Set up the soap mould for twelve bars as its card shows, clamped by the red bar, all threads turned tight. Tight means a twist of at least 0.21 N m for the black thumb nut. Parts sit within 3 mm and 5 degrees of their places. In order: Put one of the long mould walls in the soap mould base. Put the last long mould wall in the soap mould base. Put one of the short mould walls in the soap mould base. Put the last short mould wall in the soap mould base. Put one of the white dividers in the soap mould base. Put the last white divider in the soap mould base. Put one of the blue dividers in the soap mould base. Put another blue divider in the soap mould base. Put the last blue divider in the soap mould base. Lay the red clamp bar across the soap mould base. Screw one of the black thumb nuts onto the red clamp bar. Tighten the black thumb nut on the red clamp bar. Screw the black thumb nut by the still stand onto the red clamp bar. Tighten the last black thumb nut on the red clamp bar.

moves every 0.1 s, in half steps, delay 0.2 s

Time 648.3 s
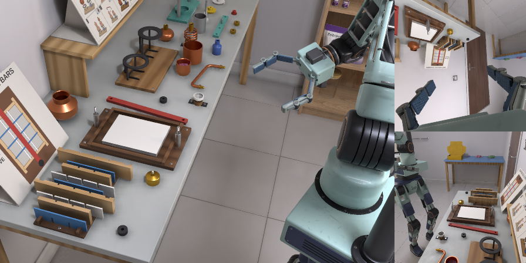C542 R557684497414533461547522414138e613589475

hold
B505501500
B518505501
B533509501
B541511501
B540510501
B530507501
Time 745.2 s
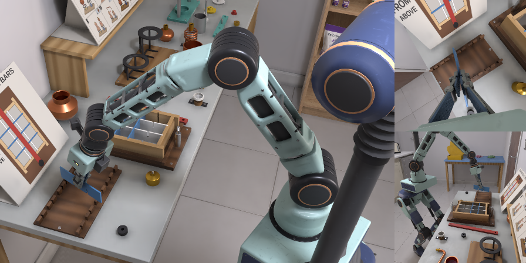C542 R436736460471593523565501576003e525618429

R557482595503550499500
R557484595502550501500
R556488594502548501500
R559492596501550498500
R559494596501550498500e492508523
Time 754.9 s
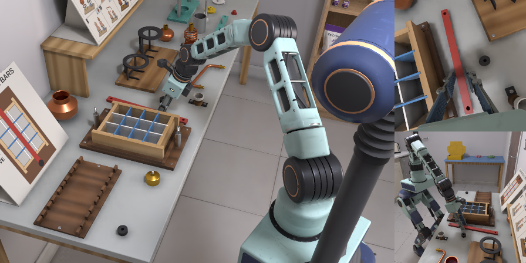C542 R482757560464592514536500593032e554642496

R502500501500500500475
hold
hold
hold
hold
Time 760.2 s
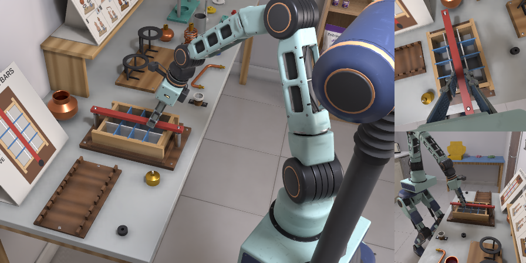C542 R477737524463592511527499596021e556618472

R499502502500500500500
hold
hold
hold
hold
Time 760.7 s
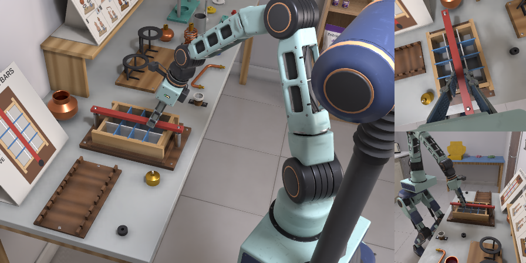C542 R477737524463592511527500596021e556618472

hold
hold
R498498499
hold
R500504500
R500508500
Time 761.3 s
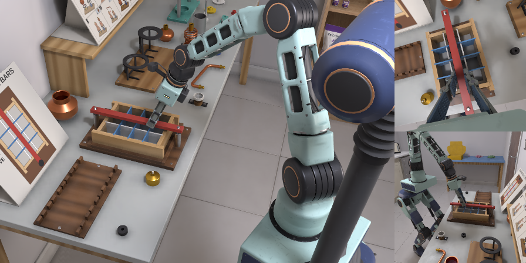C542 R477737524463592511527499596021e556618472

R500512500
R501510498
R501506498
hold
hold
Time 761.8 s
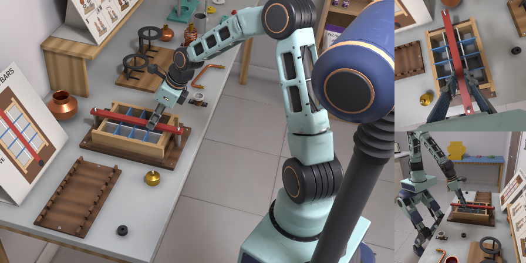C542 R477739524463592511527499596021e556619473

hold
hold
R500500500500500500511
hold
hold
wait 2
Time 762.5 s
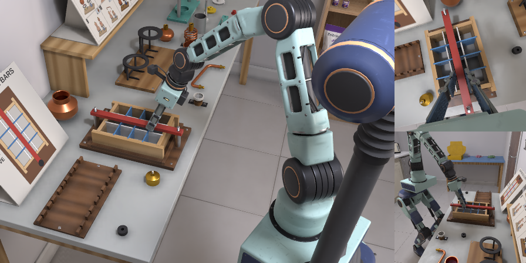C542 R477739523463592511527499596032e556619473

hold
R499484497
R498468492501496498508
R494458465500488496500
R488460434498478492500
R484470412499470490500
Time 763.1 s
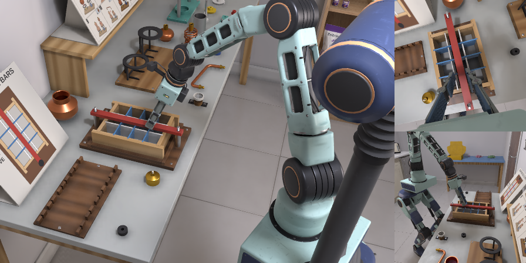C542 R476734520464593510524499597039e557616469

R482480399498466487500
R480486391499464486500
R480488391499462486500
R480490391500462487500
R482494392500464487500
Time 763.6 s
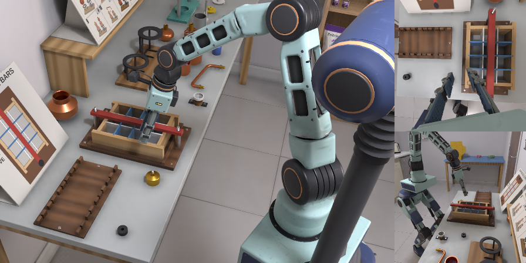C542 R472728493474596499492498600040e555612459

R483496390501464485500
R482496392503464486500
R481498394504462489500
R482500392504462489500
R482504392504464489500
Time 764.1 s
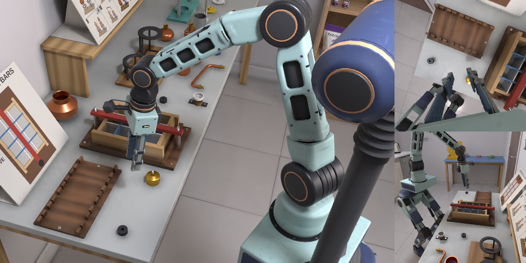C542 R466727463487599496458498591040e548610451

R481508394505464487500
R481520401506466489500
R486538417505472491500
R492558448503484495500
R495570479501494498500
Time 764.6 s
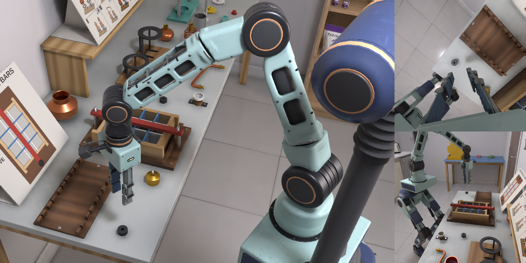C542 R462731436499600499432500573040e536614447

R500562496
R500544500
R500522500499500502500
hold
hold
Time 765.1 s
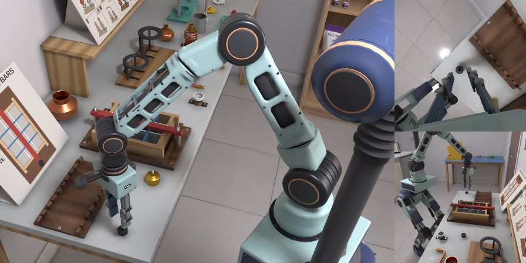C542 R461745433500600500430500572040e528620448

hold
hold
R502514501
R504530500
R504542500
R504546497
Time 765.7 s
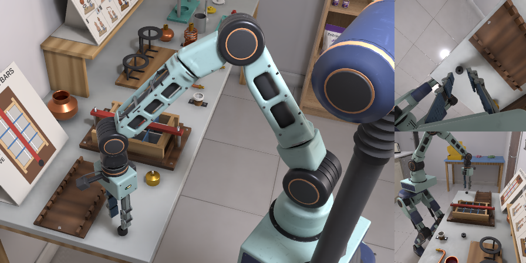C542 R461747433500600500430500572040e526621449

R503540499
R502530501
R500516500
hold
hold
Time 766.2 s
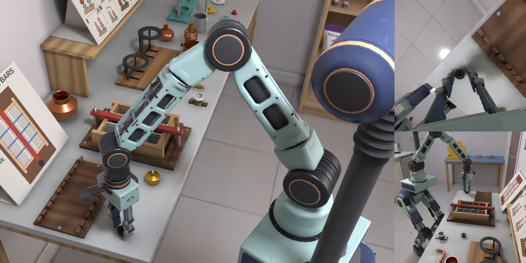C542 R462757433500600499430500572040e521624449

hold
R500500500500500500460
hold
hold
hold
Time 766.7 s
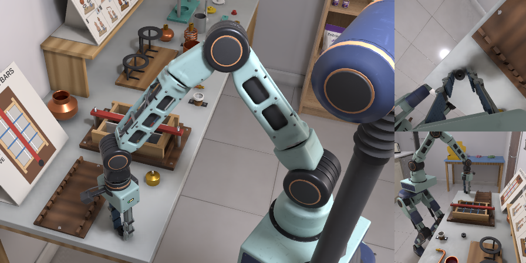C542 R462757433499600500430500572028e521624449

hold
hold
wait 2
R500484500
R500464500
R500442500
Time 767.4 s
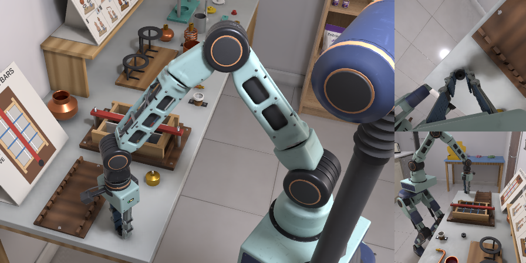C542 R462757433500600499430500572026e522624449

R500430500e538472501
R501424503
R501426507500496500500
R509432525500488500500
R519438549498478499500
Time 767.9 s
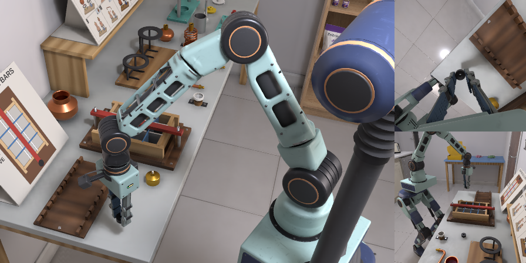C542 R462740434499600500430499571026e533616448

R531458576498468499500
R539478596500460500500
R542488603501456498500
R543490601501454498500
R542492603500454500500
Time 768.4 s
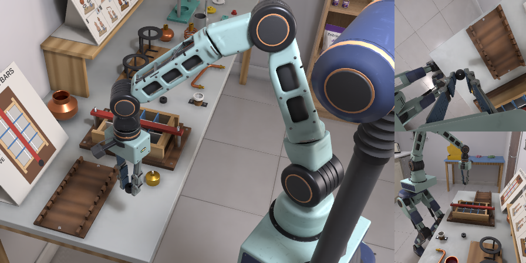C542 R470728452499600499413499550026e546611453

R541494600500456500500
R542496603501454498500
R543498601501454498500
R542500603500454500500
R542502603500456500500
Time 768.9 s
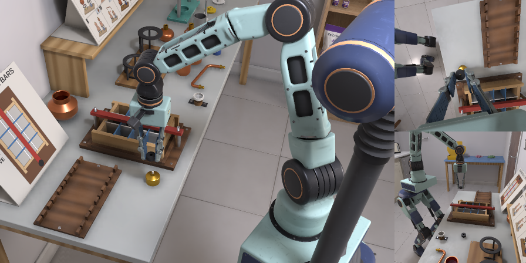C542 R481726480500600499400500509026e556612462

R542504603502456501500
R539506599502456501500e532524550
R538506594502458501500
R533508582500464500500
R521516553500474500500
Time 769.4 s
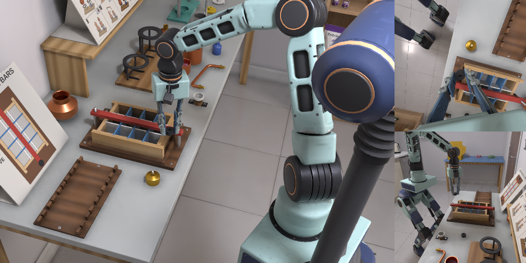C542 R493727508500600499405500468026e564618475

R510522528503486499500
R503516511
hold
hold
hold
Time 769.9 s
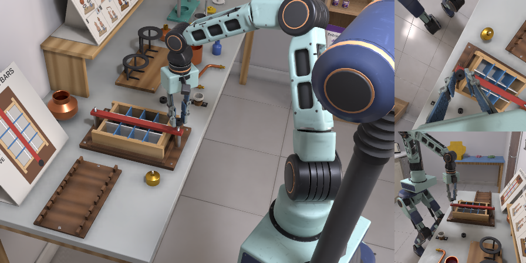C542 R497730518500600500412500453026e566622480

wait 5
R500502500
R502508501501500503500
R502512501
R501510503
R499510502
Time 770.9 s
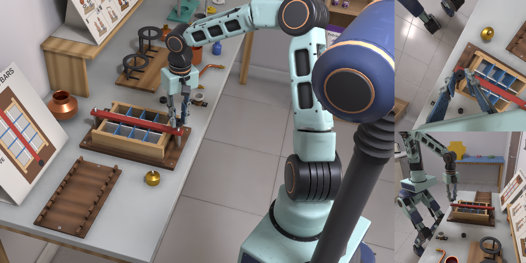C542 R497732518499600500412500453026e566622480

R500512500
R500512500
R500510500
R500510500
hold
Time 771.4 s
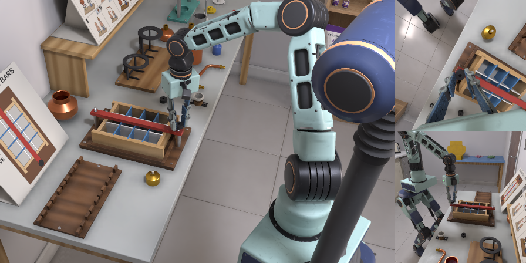C542 R497735518499600500412499453026e565623481

hold
R500504500500546500500
R500504500500592500500
R500504500500610500500
R500504500500612500500
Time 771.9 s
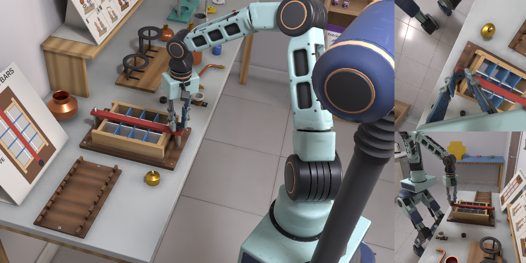C542 R497735518499600500403499474026e563622479

R500504500500612500500
R500504500500612500500
R500504500500612500500
R502504501500612500500
R502504501500612500500
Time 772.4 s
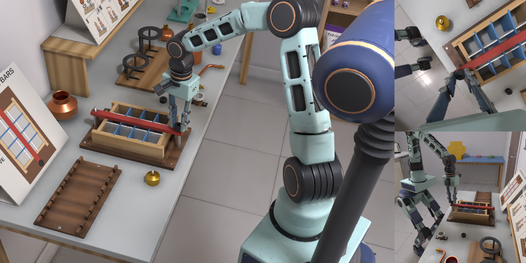C542 R497735518499600501429499570026e556618473

R502504501500612500500
R502504501500612500500
R501502503500612500500e483498486
R501502503500612500500
R501502503500612500500
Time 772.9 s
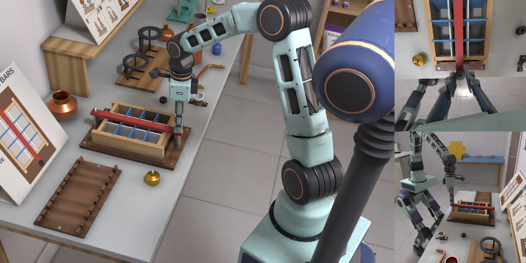C542 R497735518499600501524499597026e551617467

R501502503500612500500
R503502504500614500500
R503502504500612500500
R503502504500614500500
R503502504500614500500
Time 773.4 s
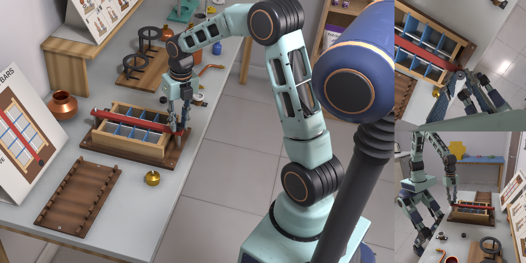C542 R497735518499600501596500528026e545616463

R503502504502614501500
R503502504502612501500
R504502505500612500500
R504502505500614500500
R504500505503612499500e483502486
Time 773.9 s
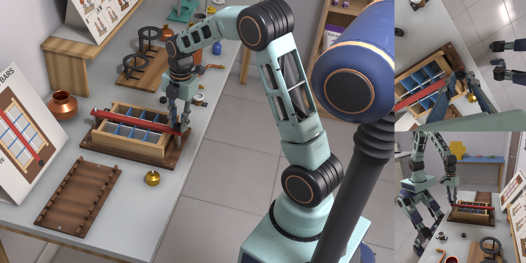C542 R497736518500600501573501432026e539617458

R504500505501614498500
R504500505501614498500
R504500505501612498500
R504500505501604498500
R504500505501566498500
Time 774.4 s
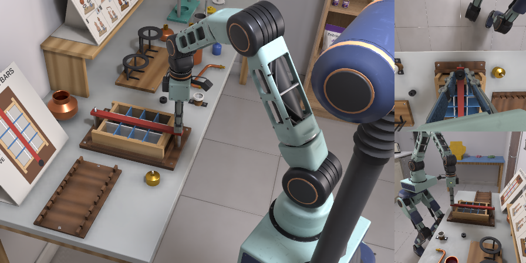C542 R497736518499600500477500403026e534618454

R504500505501526498500
hold
hold
R500500500500500500500
hold
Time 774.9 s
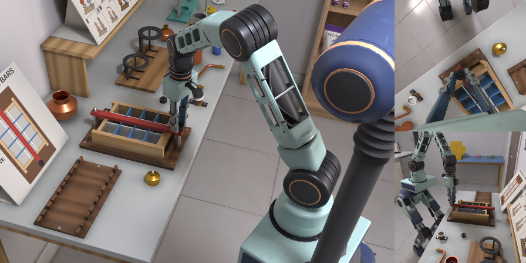C542 R497736518499600500442500419026e532618453

hold
hold
R502500501500500500510
R500500500500500500509
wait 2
R500500500
R502500501500488500500
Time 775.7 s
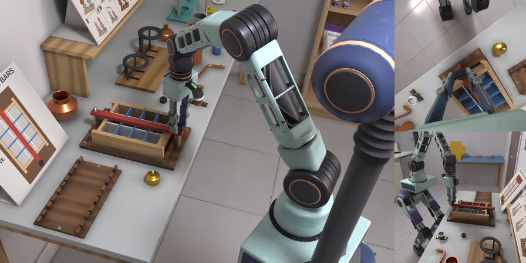C542 R497736518499600500442500419035e532618453

R502500501501472498500
R500500500501442498500
R500500500500410500500
R502500501500396500500
R500500500500394500500
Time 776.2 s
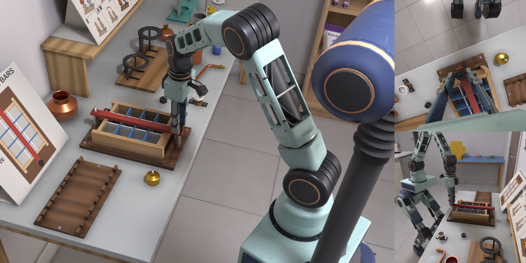C542 R497736518500600501481501402035e534618454

R498500499500394500500
R500500500498394499500
R500500500498392499500
R500500500500392500500
R501500498500394500500
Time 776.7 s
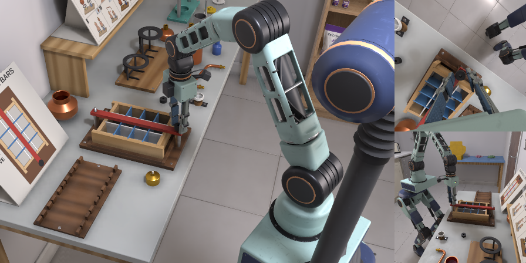C542 R497736518500600501573500431035e539617459

R501500498500394500500
R500502500500392500500
R500500500500392500500
R498500499498392499500
R498500499498392499500
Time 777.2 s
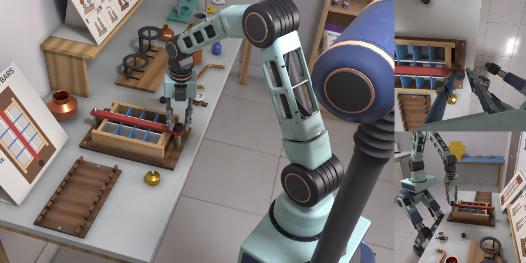C542 R497736518499600502597500525035e545616462

R500502500500392500500
R500500500500392500500
R500500500500392500500
R500500500500394500500e526504523
R500500500500394500500
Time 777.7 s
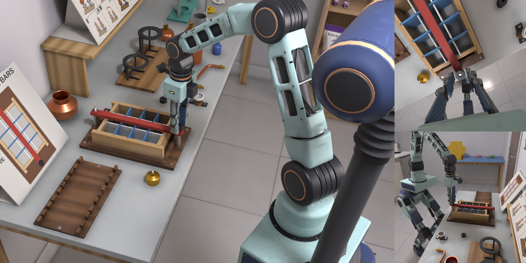C542 R497736518499600501530499595035e550617467

R500500500500392500500
R498500499500392500500
R500502500500392500500
R500500500500394500500
R500500500500396500500
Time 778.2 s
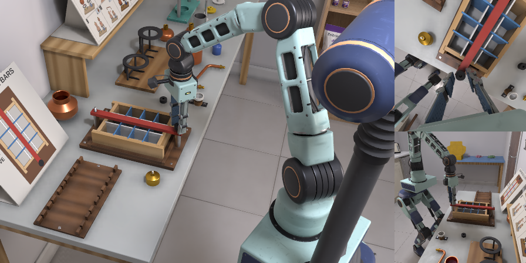C542 R497736518499600501435498576035e557618473

R500500500500428500500
R500500500500472500500
hold
R500500500500500500465
hold
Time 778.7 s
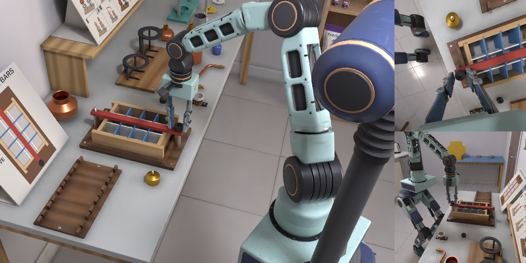C542 R497736518499600501406499533035e559619476

hold
hold
R500500500500504500500
R500500500500538500500
R500500500500582500500
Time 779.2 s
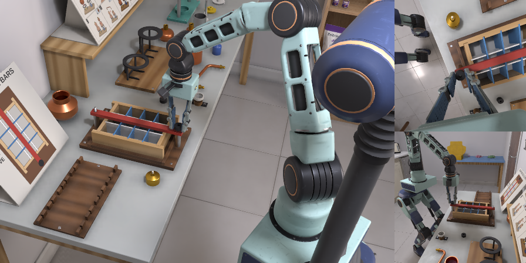C542 R497736518499600501406499535027e559619476

R500500500500606500500
R500500500500610500500
R500500500500610500500
R500500500500610500500
R500500500500610500500
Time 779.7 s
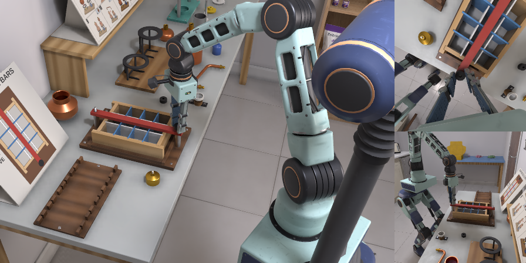C542 R497736518499600501470499595027e554617470

R503500499500610500500
R503500499500610500500
R503500499500610500500
R503500499500612500500
R503500499500610500500e484500487
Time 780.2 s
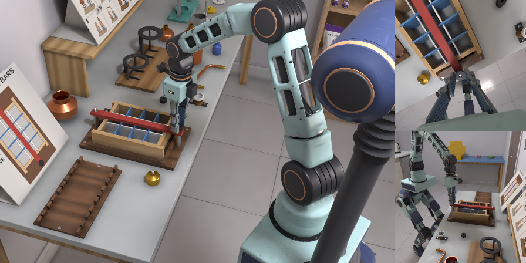C542 R497736518499600501567500574027e548616465

R501500498500610500500
R501500498500610500500
R501500498500612500500
R501500498500612500500
R501500498500612500500
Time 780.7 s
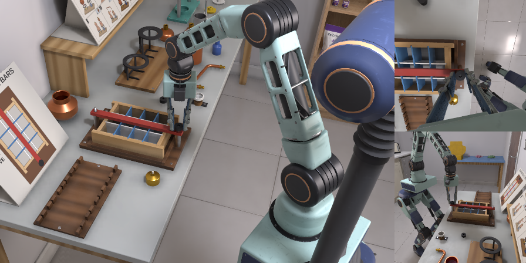C542 R497736518500600501598500480027e542616461

R500500500500610500500
R500500500502608501500
R500500500502610501500
R500500500502612501500
R500500500502610501500
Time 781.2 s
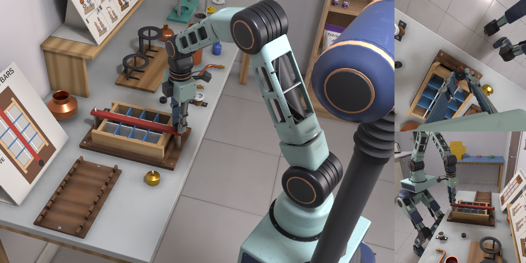C542 R497736518500600500532500405027e536617456

R500500500502610501500e484504487
R501500503502606501500
R501500503500572500500
R501498503501528498500
hold
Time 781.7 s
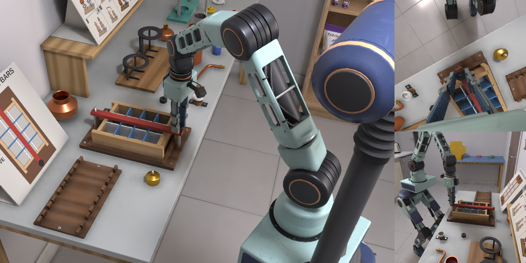C542 R497736518499600500444499417027e532619453

hold
R501498503502500501510
R501498503502500501508
R500500500
hold
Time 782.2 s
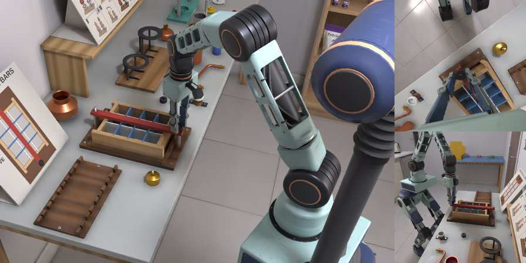C542 R497736518499600500441500419036e532618453

R500502500501496498500
R500500500501462498500
R500500500498418499500
R502500501498396499500
R500500500500390500500
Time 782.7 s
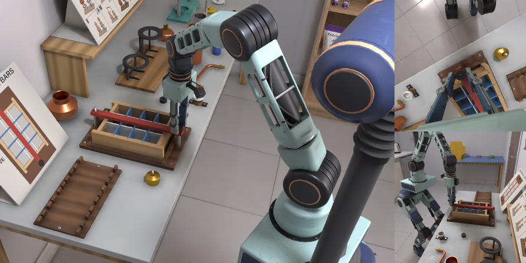C542 R497736518500600500468500405035e533618454

R498500499500390500500
R501500498500388500500
R500500500500390500500
R500500500500392500500
R500500500498390499500
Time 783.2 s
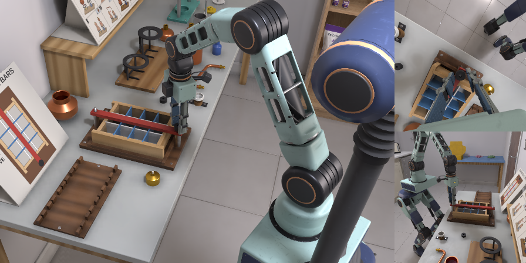C542 R497736518500600501565501424035e539617458

R500500500498388499500
R500500500500390500500
R500500500500390500500
R500500500500390500500
R498502499498390499500
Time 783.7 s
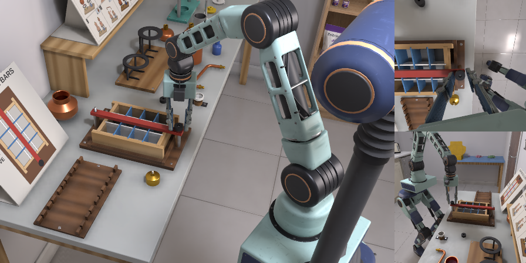C542 R497736518500600502598500518035e544616462

R499502497498390499500
R500500500500390500500
R500500500500390500500
R500500500500390500500e526504523
R500500500500392500500
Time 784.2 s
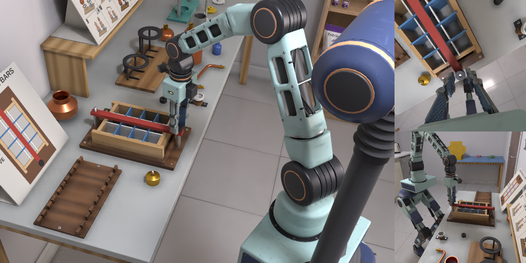C542 R497736518499600501534499594035e550617467

R500500500500390500500
R498500499500390500500
R500500500500390500500
R501500498498390499500
R501500498498394499500
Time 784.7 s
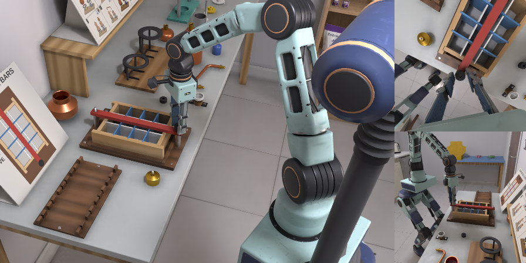C542 R497736518499600501436498577035e556618472

R500500500500430500500
R500500500500472500500
hold
R499500502500500500465
R500500500
